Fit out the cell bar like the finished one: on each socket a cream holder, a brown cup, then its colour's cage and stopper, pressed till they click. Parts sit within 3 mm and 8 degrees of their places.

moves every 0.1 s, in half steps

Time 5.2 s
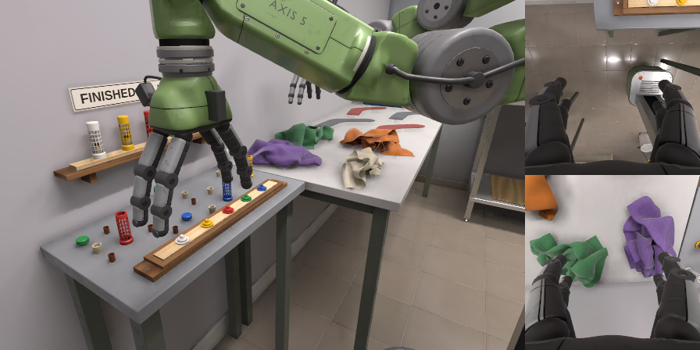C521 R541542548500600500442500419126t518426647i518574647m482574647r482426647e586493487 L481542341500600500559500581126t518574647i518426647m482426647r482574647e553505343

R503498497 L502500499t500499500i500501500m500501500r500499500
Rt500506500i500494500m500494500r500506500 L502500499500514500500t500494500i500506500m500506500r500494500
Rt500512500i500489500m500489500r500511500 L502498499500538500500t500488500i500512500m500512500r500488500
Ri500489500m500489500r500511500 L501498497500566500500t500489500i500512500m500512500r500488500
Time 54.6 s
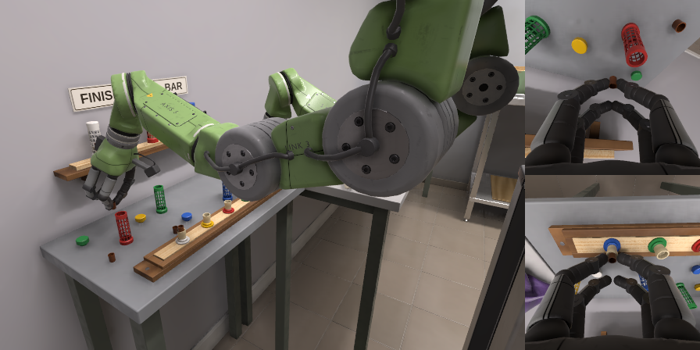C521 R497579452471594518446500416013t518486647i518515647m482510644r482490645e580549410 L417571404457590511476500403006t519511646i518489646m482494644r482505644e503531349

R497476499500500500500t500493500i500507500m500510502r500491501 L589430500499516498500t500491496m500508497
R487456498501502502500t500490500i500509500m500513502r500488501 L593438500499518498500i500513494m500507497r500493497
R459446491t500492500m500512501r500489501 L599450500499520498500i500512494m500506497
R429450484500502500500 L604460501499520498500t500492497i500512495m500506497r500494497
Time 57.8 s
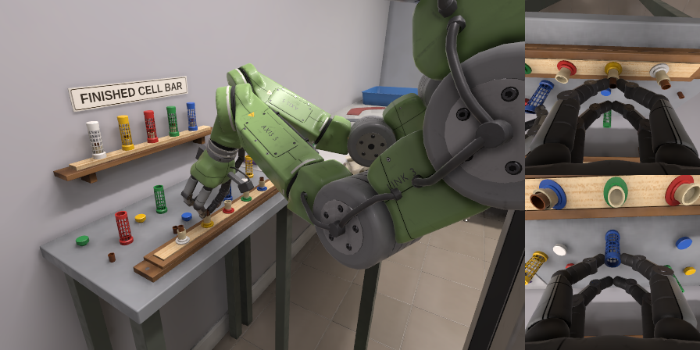C521 R473576447471594519445500416018t518483646i518517646m482508643r482493643e560545415 L467579405463590524445500416006t519512646i518489646m482493644r482505644e531541328

R502494499t500507498i500490497m500501501r500499501 Lt500494497i500508497m500504498r500496498
R511474501t500520491i500472487m500483491r500517491 Lt500498499i500503499m500501499r500499499
R523450505t500533481i500456471m500465476r500534476 L501500497500498500500t500501500i500499500m500499500r500501500
R548434511t500538474i500449460m500461468r500538467 Lt500501500i500499500m500499500r500501500
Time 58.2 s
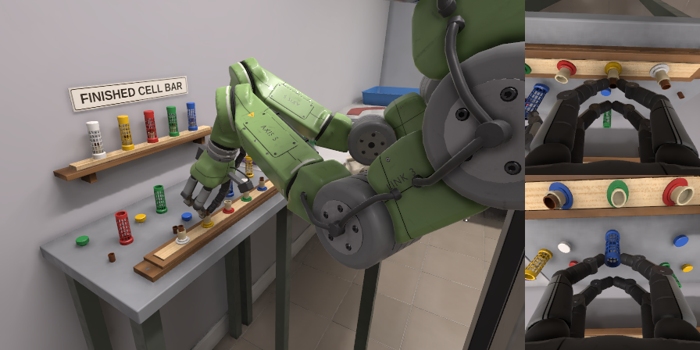C521 R475571448471594519445500416016t518485646i518517646m482506641r482496641e561544415 L467579405463590524446500416008t519512646i518488646m482493644r482506644e531541328

R573430516m500463471r500536470 L502498499t500502500i500498500m500498500r500502500
R589438519t500538475i500448460m500463471r500537470 L502498499500498500500t500503500i500498500m500498500r500502500
R589452519t500537476i500448459 L500496500t500505500i500495500m500495501r500506501
R570484514 L494486500500500500500m500493502r500508502
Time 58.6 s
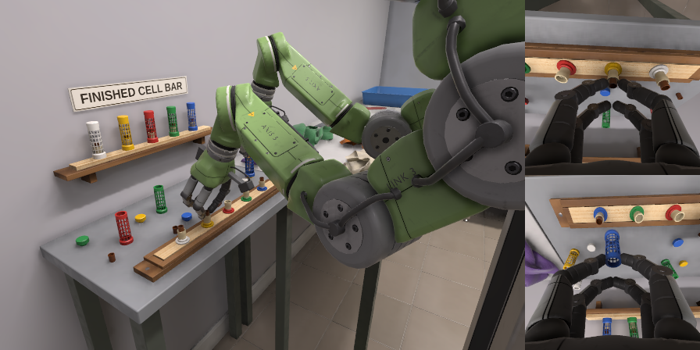C521 R491559451470594519445500416015t518486645i518517646m482505641r482496641e570541414 L467579405463590523447500415014t519516646i518486646m482490644r482509644e531541328

R547510508 L481476500499504498500m500493502r500508502
R524516502 L456486500496504495500i500498500m500494501r500506501
L432506499493500492500m500496501r500504501
L427522501493500492500
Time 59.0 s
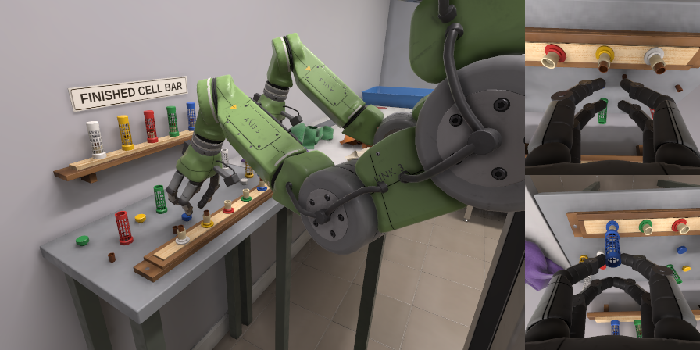C521 R497560452471594519445500416015t518486645i518517646m482505641r482496641e574542413 L459577405467592521445500416020t519518646i518482646m482483646r482517646e526539334

R500500500 L435528501495500491500
L455530498
L474524498499500496500
L491514497
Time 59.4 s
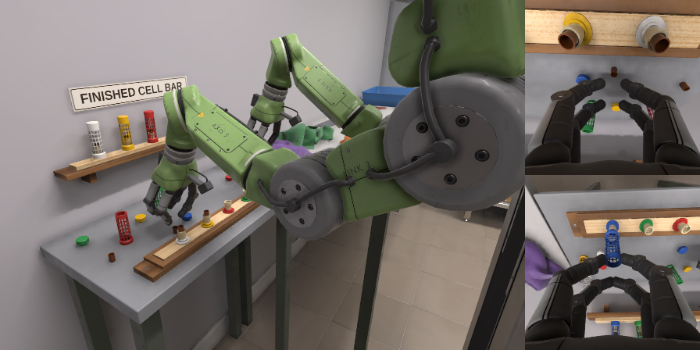C521 R497560453471594519445500416015t518486645i518517646m482505641r482496641e574542413 L448583405472594519445500416020t519518646i518482646m482482646r482518646e519539339

L497504499
hold
hold
hold
hold
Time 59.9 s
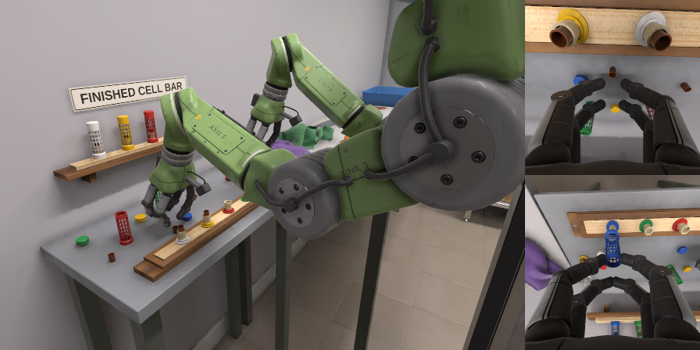C521 R497560453471594519445500416015t518486645i518517646m482505641r482496641e574542413 L448584405472594519445500416020t519518646i518482646m482482646r482518646e519539339

R502508499498498501500 L504512499
R502518499497498503500 L504524499
R502522499 L504528499
R502520499 L502520499t500498500i500502500m500502500r500498500
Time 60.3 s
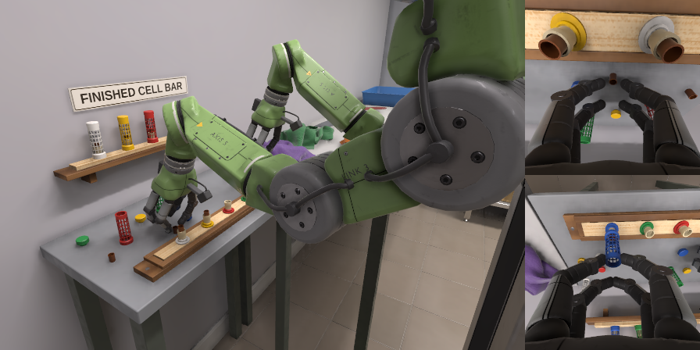C521 R497564453470594517446498416015t518486645i518517646m482505641r482496641e575544413 L448588405472594519445500416020t519518646i518482646m482482646r482518646e519540339

R502522499 L502510499t500496500i500504500m500504500r500495500
R502524499t500529484i500457472m500470480r500530479 L502502499
R501520497t500510496i500483494m500489495r500511495 Lt500496500i500504500m500504500r500495500
R501516497t500499500i500500501m500500501r500500501 Lt500501500i500501500m500501500r500499500
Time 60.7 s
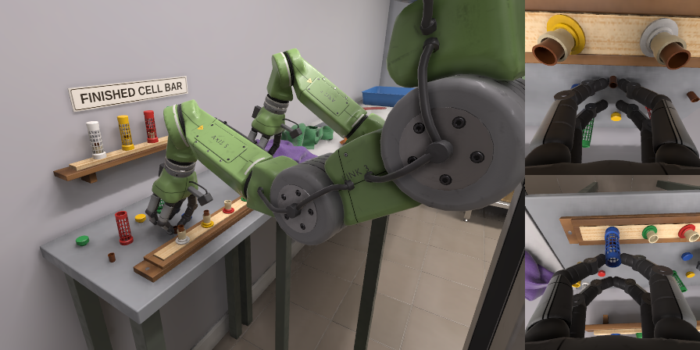C521 R497569453470594517446498416016t518485645i518517646m482506642r482495642e577546412 L448589405472594519445500416011t519514646i518486646m482486646r482513647e519541339

R501512497t500499500i500501500m500501500r500499500 Lt500492497i500513495m500513495r500487495
Rt500499499i500501499m500501499r500499499 Lt500499500i500501500m500502500r500499500
R501502497502500499500t500499499i500501499m500501499r500499499 Lt500494498i500509497m500509497r500491497
Rt500497499i500503499m500503499r500497499 Lt500485493i500521489m500518490r500482490
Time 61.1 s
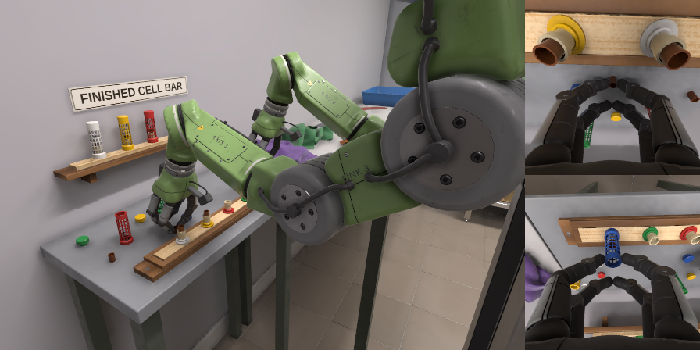C521 R497570452470594518446499416021t518483645i518520646m482508642r482493642e577547411 L448589405472594519445500416007t519512646i518489646m482493644r482507645e519541339

R501498497501502497500t500497500i500503500r500498500 Lt500477487i500532480m500529481r500471481
R501494497501502497500m500502500 Lt500480490i500528484m500523486r500476485
R499484498502500499500t500499501i500501501m500507503r500492503 Li500526486m500522488r500478487
R501476497t500499502i500499501m500507505r500493505 Lt500482491
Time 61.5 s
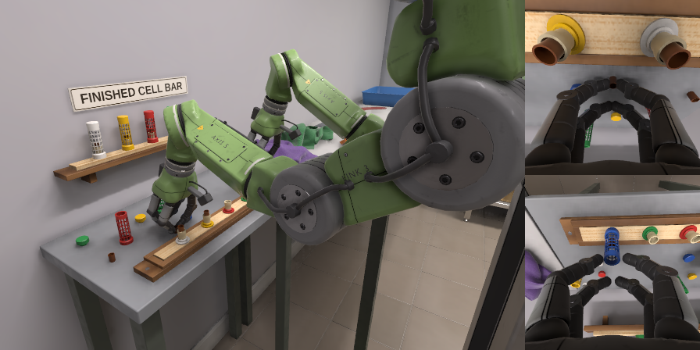C521 R497568452471594519446500416026t518480645i518522646m482513643r482488643e577546412 L448589405472594519445500416005t519511645i518490645m482495643r482505643e519541339

R501476497t500502502i500496501m500504505r500496505 Lm500521488r500478488
R502484499t500503501i500495500 Lm500521488r500479488
Rt500505500i500494500m500497501r500504501 Lt500483492i500525487m500520489r500479489
Rt500506500i500494500m500495500r500506500 Li500524487m500519489r500480489
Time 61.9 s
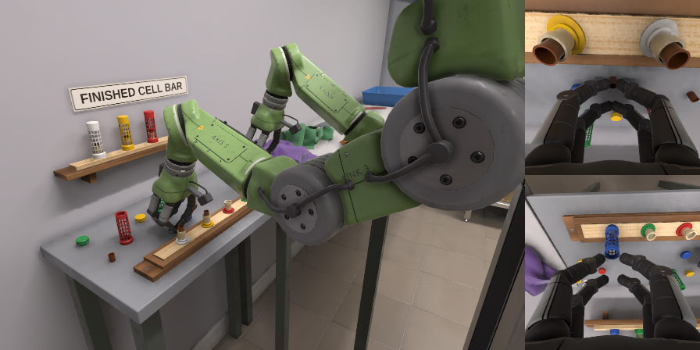C521 R497565452471594519446500416018t518483647i518517647m482515647r482487647e576545412 L448589405472594519445500416005t519511645i518490645m482495643r482505644e519541339

Rt500506500i500494500m500494500r500506500 Lt500484492i500524488m500519490
R501498497t500505500i500494500m500495500r500506500 Li500523488m500518490r500481489
Rt500506500i500494500m500495500r500506500 Lt500485493i500522489m500517491r500482490
Rt500505500i500494500m500494500
